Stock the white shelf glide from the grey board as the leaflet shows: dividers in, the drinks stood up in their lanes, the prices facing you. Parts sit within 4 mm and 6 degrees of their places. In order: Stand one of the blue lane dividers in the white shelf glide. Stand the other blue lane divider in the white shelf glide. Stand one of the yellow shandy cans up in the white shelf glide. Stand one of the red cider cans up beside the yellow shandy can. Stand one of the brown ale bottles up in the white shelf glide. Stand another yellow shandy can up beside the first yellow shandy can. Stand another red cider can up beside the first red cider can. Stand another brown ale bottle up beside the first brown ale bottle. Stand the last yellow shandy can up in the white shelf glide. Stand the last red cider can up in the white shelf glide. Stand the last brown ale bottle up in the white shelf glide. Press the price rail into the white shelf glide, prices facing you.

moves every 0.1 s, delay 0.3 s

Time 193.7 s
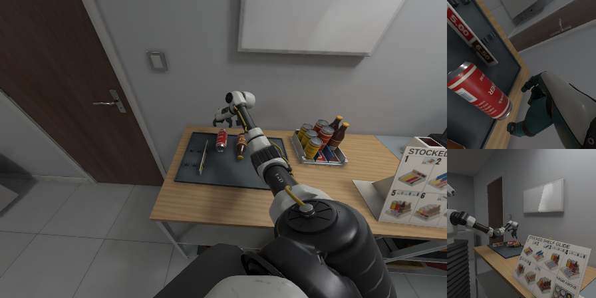C545 R501628430503593537400500509046t515505624i515589625m506544574r490540566l479540559e538598335 E460543

R499519498
R500526498
R500525498
R500522498
R500517498t500505500i499494500
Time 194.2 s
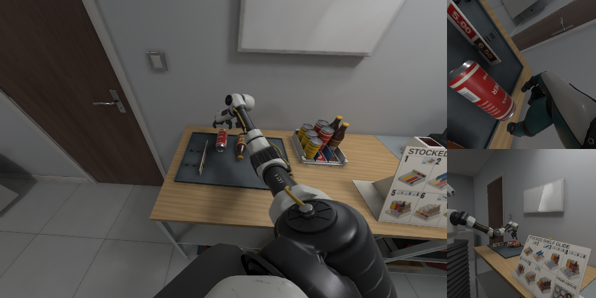C545 R501632430503593537400500510046t515505624i515589625m506544574r490540566l479540559e537599335 E460543

R500509498t500511500i499488500
R500503498t500511500i500488500
Rt500499500i501500500
Rt500503500i501498500m500500499r500500499
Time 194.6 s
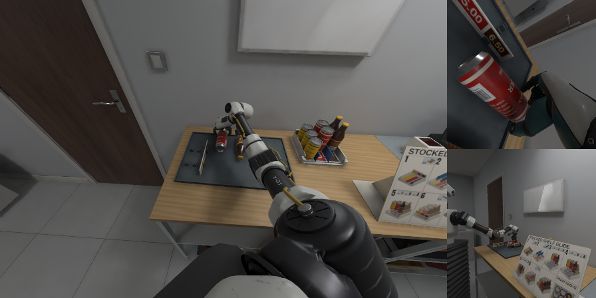C545 R501642430503593537400500509044t515506624i515587625m506544574r490540566l479540559e536601334 E460543

Rt501510499i501491499m500500497r500500497l500500498
Rt501516498i501486498m500500497
Rm500500497r500500497l501500497
R499493499t501517498i501483498m500500497r500500497
R499484501m500500497r500500497l501501498
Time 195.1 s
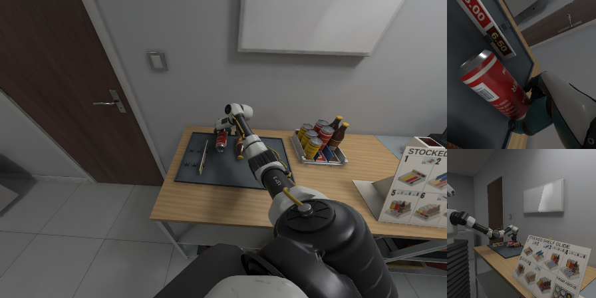C545 R501643430503593538400500509036t515511625i515580625m506544573r490540565l479540559e536601334 E460543

R500471502m500500497r500500497l500500498
R500458501m500500497r500500497l500500498
R500453493
R499454483m500500497r500501498l500501498
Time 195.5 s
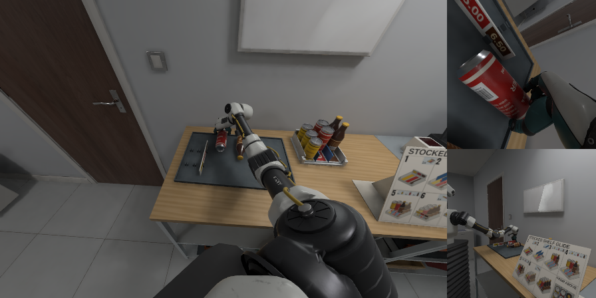C545 R500640430503593537400500509034t515512624i515579626m506544568r490540561l479540555e536600334 E460543

R499464473
R498477466
R497487463m500501499r499501499l500501499
R496493465
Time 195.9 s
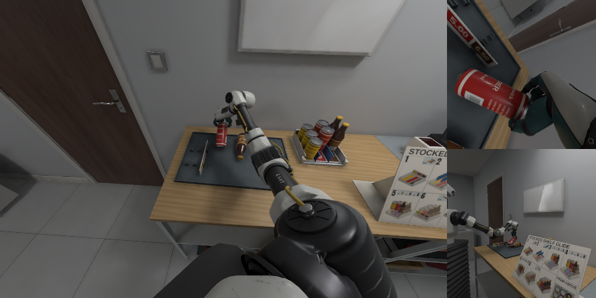C545 R500625428503593538400500509034t515512624i515579626m506544565r491540558l479540553e540599335 E460543

R497498470
R498500476r500501499l500500499
R498500484
R499500492
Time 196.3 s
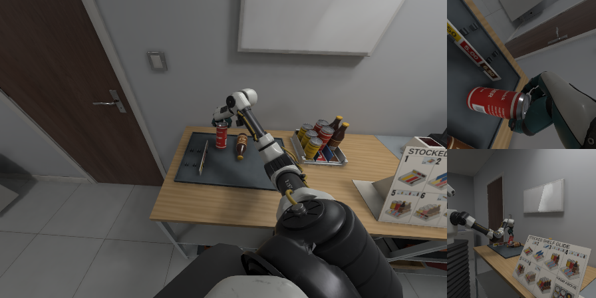C545 R499618414504592538400500510035t515512624i515579626m506545563r490541557l478542552e551603329 E460543

hold
hold
R500489499501500500500t501521497i503480496r500501500
R500478498503500499500t502529494i504472493
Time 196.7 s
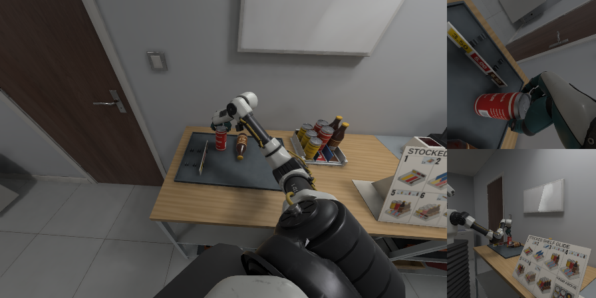C545 R498619408503592538400500510035t515512624i514579625m506545563r490542556l478542551e557604327 E460543

R499464498506500499500t501530494i503471493
R499457497506500500500t501531494
R500461497506500500500i502471492
R500471497504500500500
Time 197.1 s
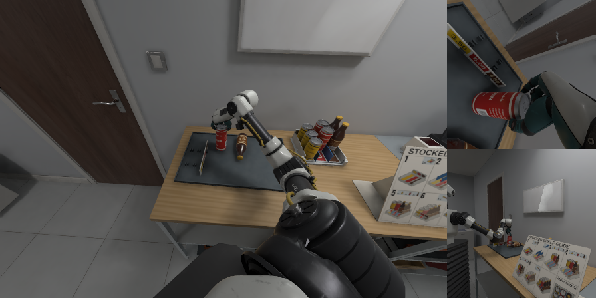C545 R498615407504592539400500509034t515512624i516578625m506545563r490543556l478542551e558603327 E460543

R500483498
R499492499501500500500
hold
hold
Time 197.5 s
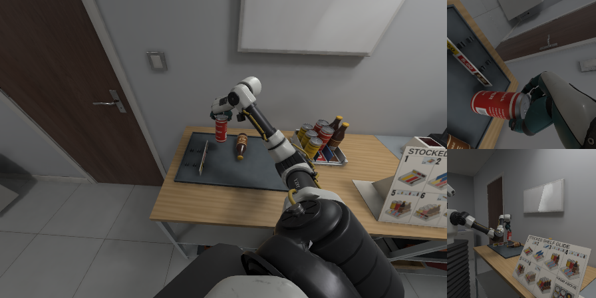C545 R498601407504588546400500510034t515512624i514578625m506545563r490543556l478542551e559599330 E460543

hold
B498499498
R500497498 B491496491
B482493481
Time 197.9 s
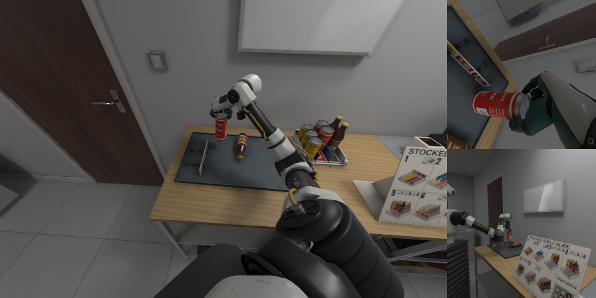C545 R498600407504588547400500510034t515512624i514578625m506545563r490543556l478542551e558598330 E460543

B473489471
B464486462
B458484455
B455483452
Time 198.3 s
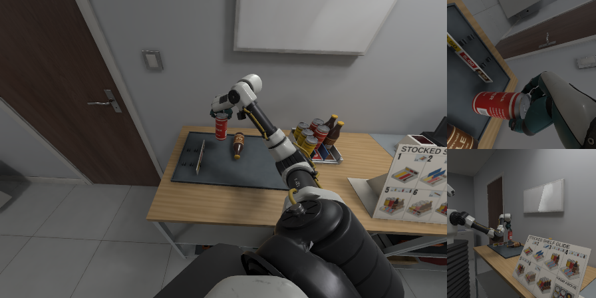C545 R499600407504588547400500510034t515512624i514578625m506545563r490543556l478542551e561598329 E460543

B454483451
B453483451
Rt501532493i505471493 B457484454
B462485459
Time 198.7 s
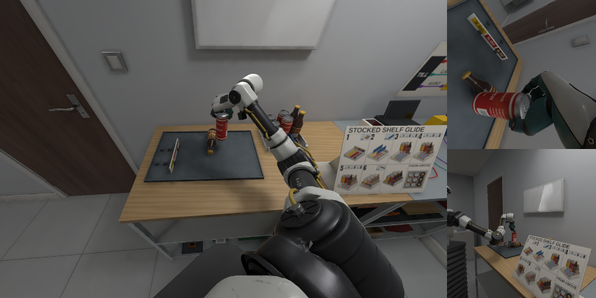C545 R499600407504588547400499510034t515512624i514578625m506545563r490543556l478542551e559598330 E460543

B469488467
B478491476
R496499500500500499500 B487495485
R496499501
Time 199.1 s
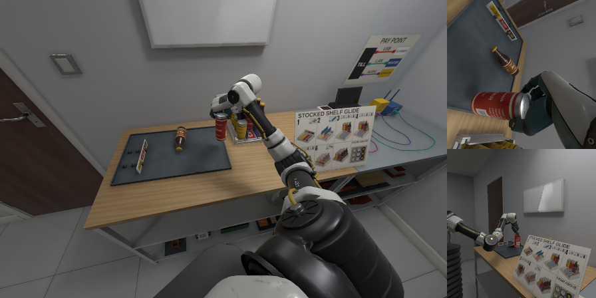C545 R498600407504588547400499510034t514512624i516578625m506545563r490543556l478542551e557599330 E460543

hold
hold
hold
hold
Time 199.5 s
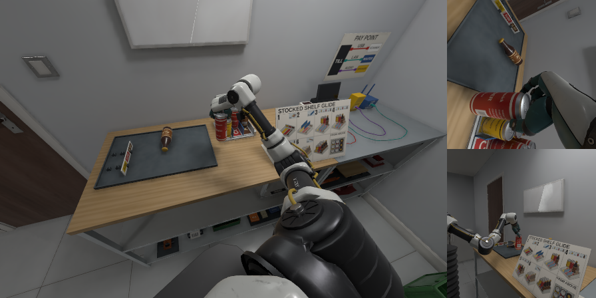C544 R497600408504588547400500509034t513512624i517578625m506545563r490543556l478542551e556599331 E460543

hold
Rt504531493
R498497498
hold
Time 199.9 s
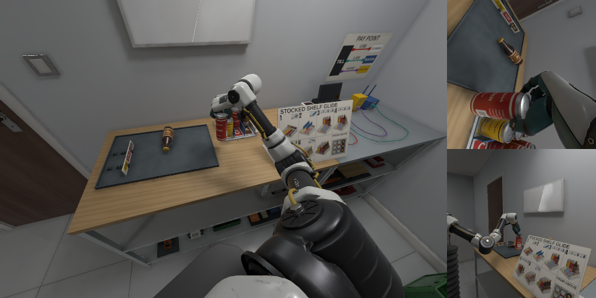C545 R499600407505588547400500510034t513512624i517578625m506545563r490543556l478542551e559598330 E460543

hold
R498497499501503500500
R497497501503507500500
R499497505505511500500
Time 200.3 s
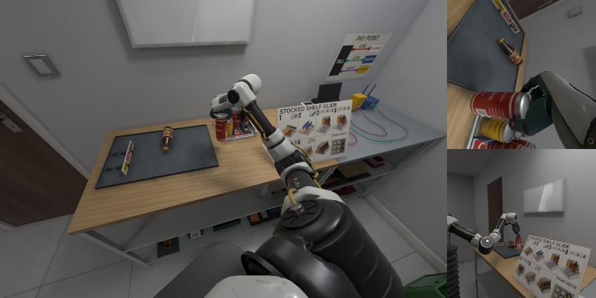C545 R498600407504588547400500509034t515513624i517579626m506545563r490543556l478542551e558599330 E460543

R507497509506513500500
R525497512504510500500
R542497513502505500500
R551497513
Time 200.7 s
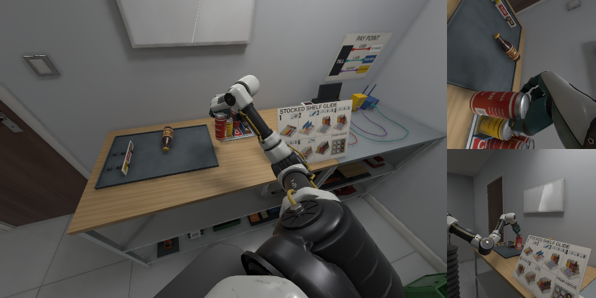C545 R498600409509586550402499518034t515513624i517579626m506545563r490543556l478542551e555601329 E460543

R551497513
R546497515
R537496518
R520495521
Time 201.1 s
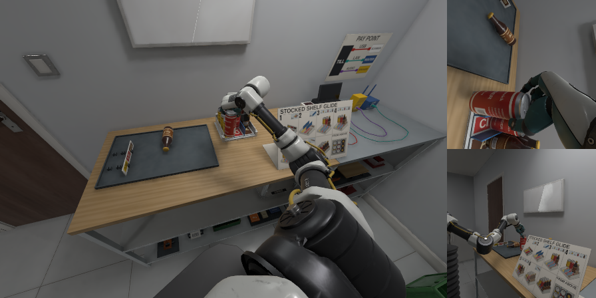C545 R513600415513585552404498528034t516513624i517579626m506545563r490543556l478542551e572591327 E460543

R503496523
R492499521
R491499519
R493497514
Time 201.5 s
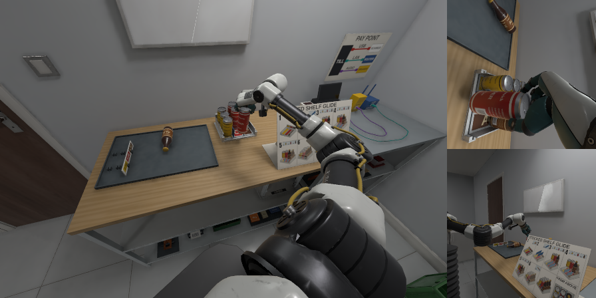C545 R528599423513584552404498528034t516513624i517579626m506545563r490543556l478542551e581579326 E460543

R495496509
R497496505
R498496503
hold
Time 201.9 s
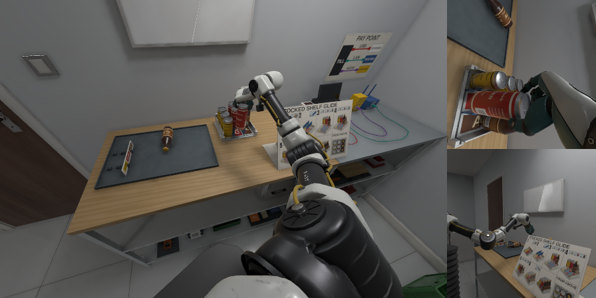C545 R526600431513585551404498527034t516513624i517579626m506545563r490543556l478542551e564589332 E460543

hold
hold
R500497498
hold
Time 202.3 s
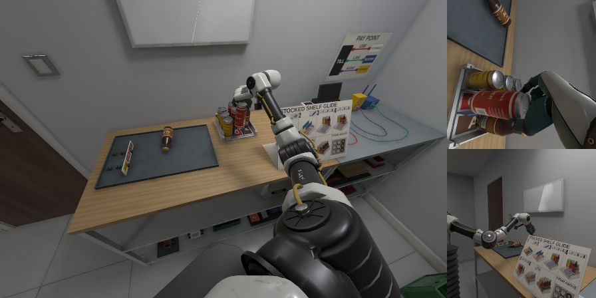C545 R525600434513585552404498527034t516513624i517579626m506545563r490543556l478542551e560590334 E460543

R500503502
R500510506
R499518507
R498522507
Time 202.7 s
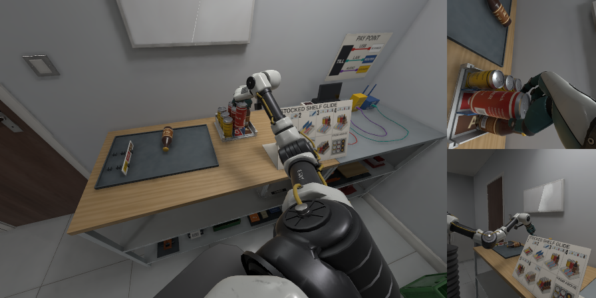C545 R525600434513585552404498528034t516513624i517579626m506545563r490543556l478542551e560590334 E460543

R498524505
R498523504
R499518502
R499512500
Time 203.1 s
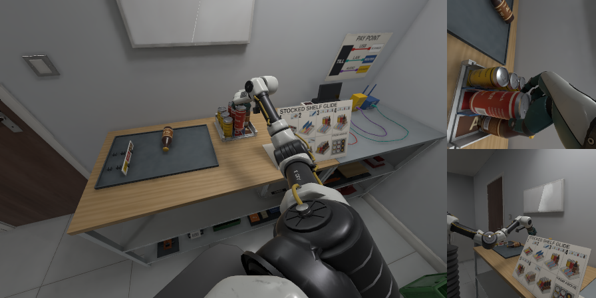C545 R525608438513585551404498527034t516513624i517579626m506545563r490543556l478542551e556592334 E460543

R500504499
hold
Rt503531493
hold
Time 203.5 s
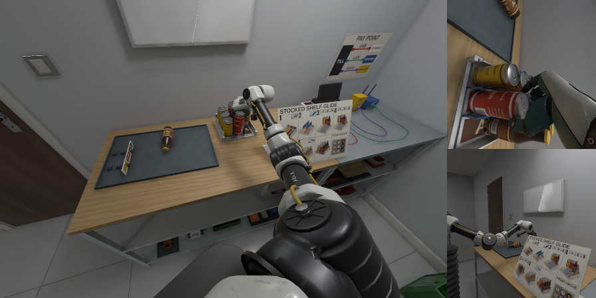C545 R525616440513585552404498527034t516513624i517579626m506545563r490543556l478542551e553594334 E460543

hold
R500500498t502519498i501482497
Rt500503500i500497500
Rt500498500i500502500
R500499499t500497500i500504500
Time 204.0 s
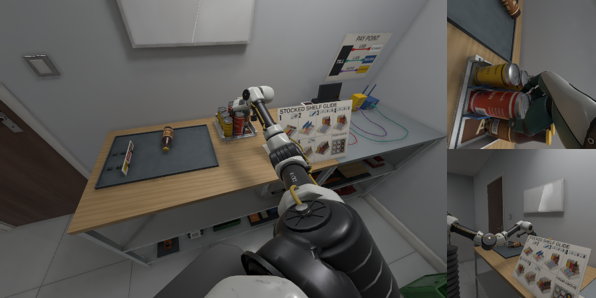C545 R525617440513584552404498527034t516513624i517579626m506545563r490543556l478542551e553594334 E460543

Rt500492500i500507500m500500502r500499501l500499501
Ri500509500m500499505r500498504
Rt500496500i499505500m500500506r500499503l501498505
Rm500500506r500499507l501499504
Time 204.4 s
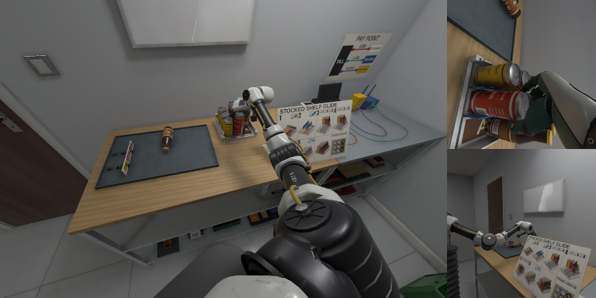C545 R525617440513585552404498528041t516508625i516584626m506545564r490543556l478541551e553594334 E460543

R500495498t500501500m500500506r500499505
R500488498r500499505l500500502
R500479498
R500471498l500500502
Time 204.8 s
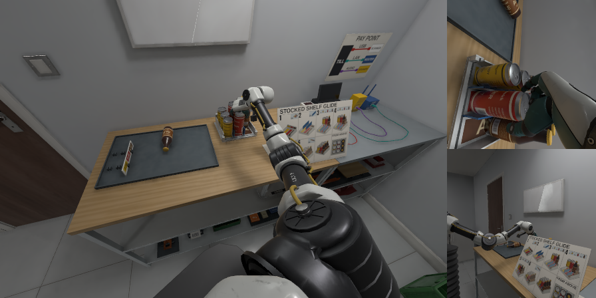C545 R525617440513585552404498527047t516504625i515589626m506544570r490541562l479540555e553595334 E460543

R500469498
R500472498l500500502
R499480498
Rm500500501
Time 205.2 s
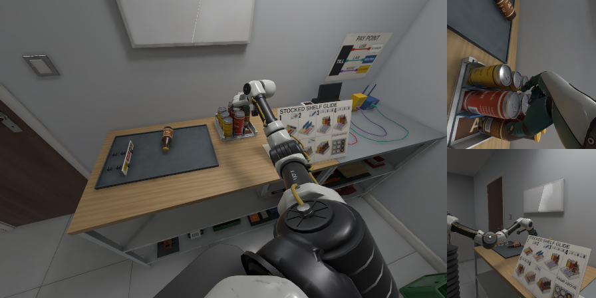C545 R525609440513584552404498527047t516505625i515589626m506544574r490540566l478540557e553592335 E460543

hold
hold
hold
R500497498 B501500502
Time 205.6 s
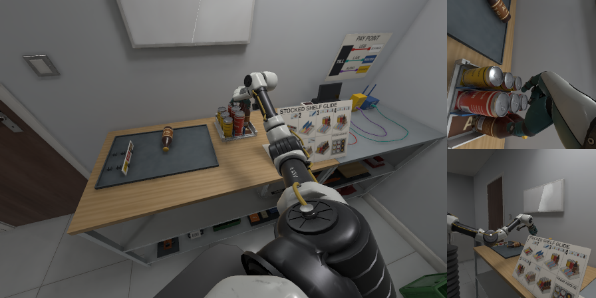C545 R524603440513585552404498528047t516505625i515589626m506544574r490540566l478540559e552589337 E460543

B504500512
B509499528
B515499543
B519499555
B522500564
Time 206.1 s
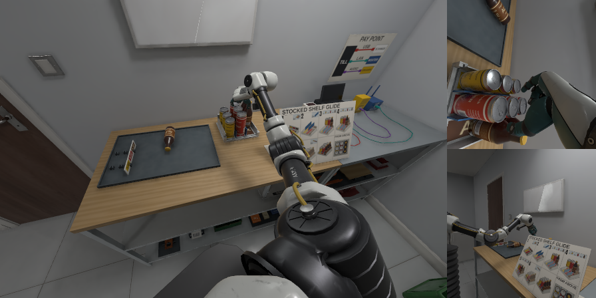C544 R524602440513584552404498527047t516505625i515589626m506544574r490540566l478540559e552589337 E460543

B523500569
R499498498 B523499569
B522499565
B520500559
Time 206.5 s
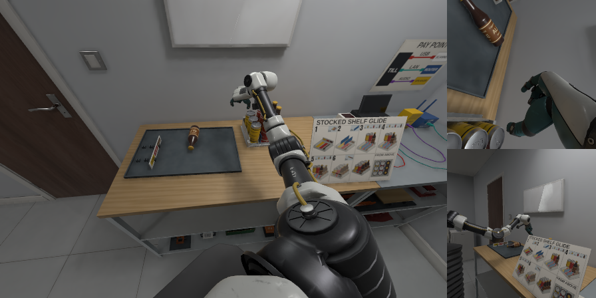C545 R524603440513585552404498527047t516505625i515589626m506544574r490540566l478540559e554589334 E460543

B516500546
B510499532
B505499515
hold
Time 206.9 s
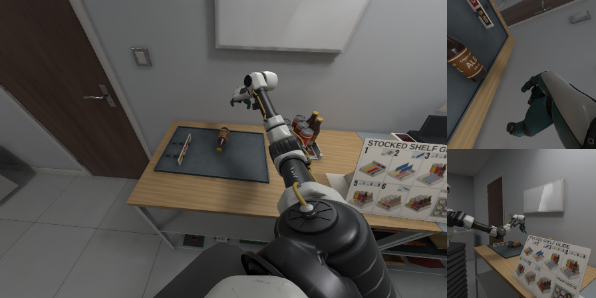C545 R525603440513585552404499528047t516505625i515589626m506544574r490540566l478540559e554589335 E460543

hold
hold
hold
hold
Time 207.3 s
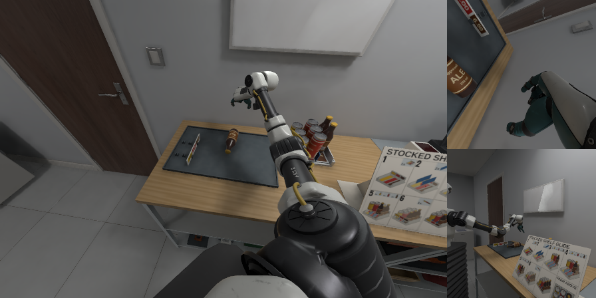C545 R525602440514584552404498528046t516505625i515589626m506544574r490540566l478540559e553589337 E460543

hold
hold
hold
R497503490501500500500t500509500i500492500
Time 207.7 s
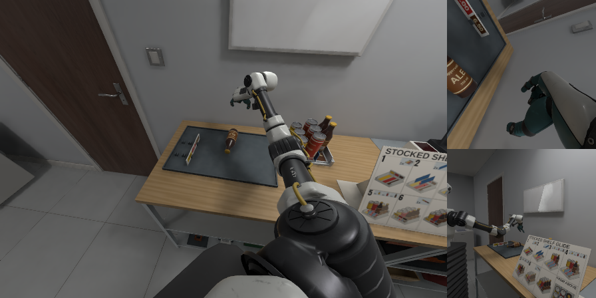C545 R524603440513585552404498527046t516505625i515589626m506544574r490540566l478540559e552589337 E460543

R493509480503500499500t500511500i500489500
R490515470505500498500t500510500i500489500
R487519463506499498500t500501500i500498500
R485522458506499498500t499500500i500497500
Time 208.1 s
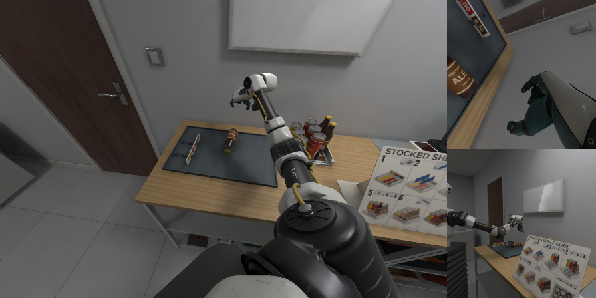C545 R524604438514584552404498528040t515509625i515584626m506544574r490540566l478540559e553590336 E460543

R484524455506499498500t500502500i500497500
R483525455506499498500t500504500
R482526455506498498500t500505500
R483524457506499499500t501510498i501489498m500500498r500500499l501500500
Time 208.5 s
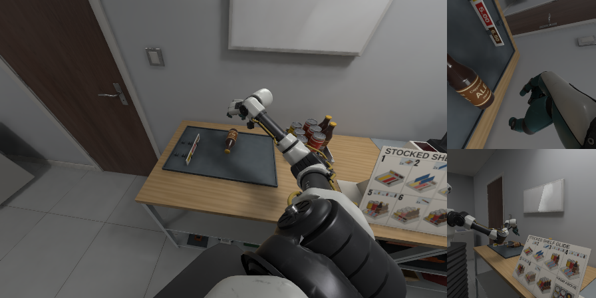C545 R518613423516579560404499527031t515514625i515577626m506544574r490540566l478540559e570596325 E460543

R484522459505499499500t500502500i500499500m500499500r500500501l501499501
R487518466504499498500
R491513477503499498500m500500501r500500501
R495507488502500499500
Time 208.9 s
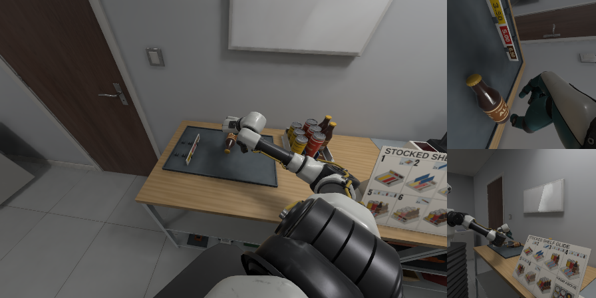C545 R511623405517572567403499525019t516522624i516569625m506544573r490540565l479540559e582598315 E460543

R497501495
hold
R499499500
hold
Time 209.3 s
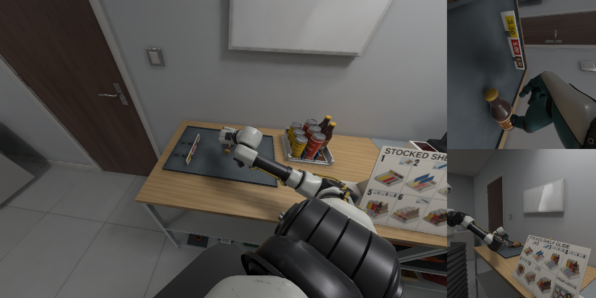C545 R508628397518569570403500525024t515520625i516574626m506544574r490540566l479539560e582606307 E460543

hold
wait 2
R498499500
hold
hold
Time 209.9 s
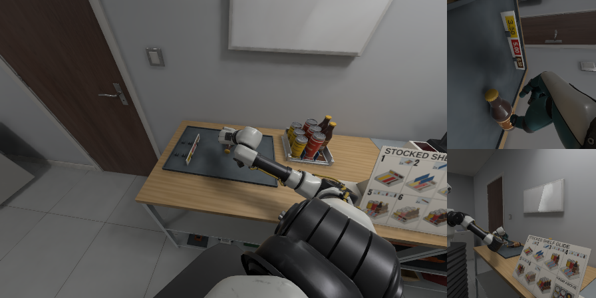C545 R508628397518569570403500525024t515520625i516574626m506544574r490540566l479539560e582606307 E460543

hold
R498509500
R497519500
R497526499
R498526499
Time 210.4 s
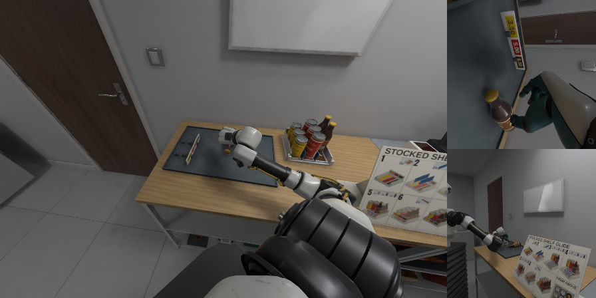C545 R508628397518569570403500525024t515520625i516574626m506544574r490540566l479539560e581607307 E460543

R499523499
R500518499t500508500i500493500
R500510499t500514500i500487500
R500504499t500513500i500487500
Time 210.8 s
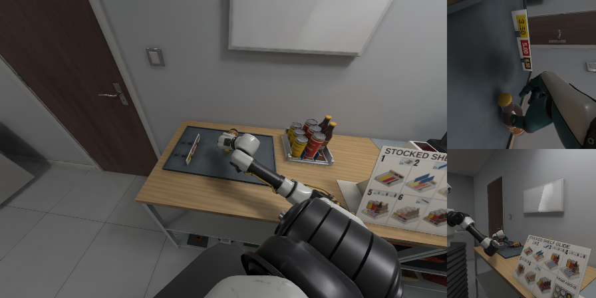C545 R507640398518569570403500525024t515520625i516574626m506544574r490540566l479539560e574617301 E460543

Rt500502499i500498499r500500499
Rt501507497i501493497m500500498r500501498l500501498
Rt502514495i503486495m500500497r500500497l500500497
R499499500t502516495i502484495m500500497r500500497l501500497
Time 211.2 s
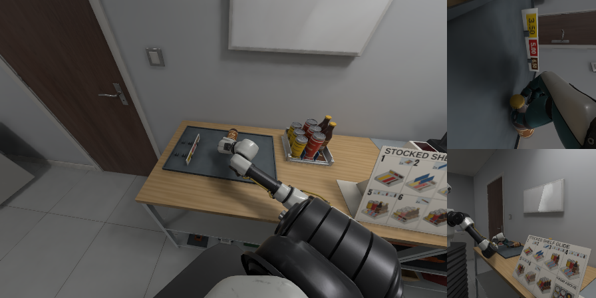C545 R507644398518569570403500525013t515527626i515567627m506544574r490540566l479539560e573619299 E460543

Rt502517495i502483495m500500497r500500497l501500497
R499495499498500501500m500500497r500500497
R499488499494500501500m500500497r500500497l500500498
R499478500490500503500m500500497r500500497l500500498
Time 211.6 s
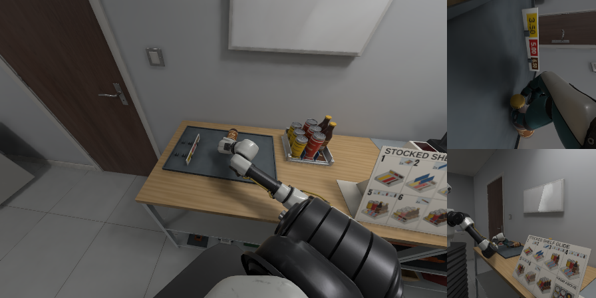C545 R507644398518569570403500525012t515528624i516566625m506544572r490540564l479539557e573619299 E460543

R499470500486500504500
R499467500484500504500m500500497r500501497l500501498
R500467502482500504500
R500468505482500504500m500500497l500501498
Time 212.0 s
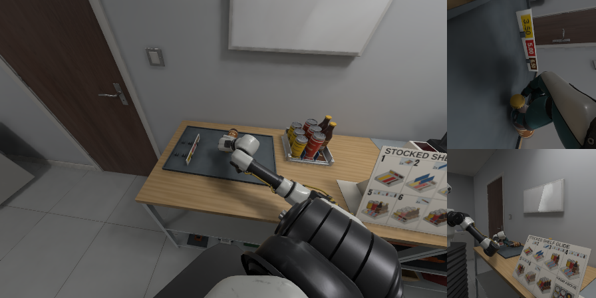C545 R508640397516575564403500525012t515528624i515566625m507544568r491540560l479539554e576614304 E460543

R501469508482500504500r499501499
R502472510482500505500
R503472513483500505500t501517495m500501499r499501499l500501499
R504471519486500504500
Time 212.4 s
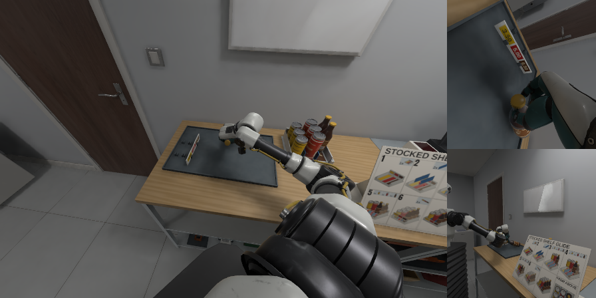C545 R507628398511589544403500525012t515528624i515566625m507544565r491541557l479540552e580598316 E460543

R506470528492500502500
R508475535r500501499
R509482537
R508490535
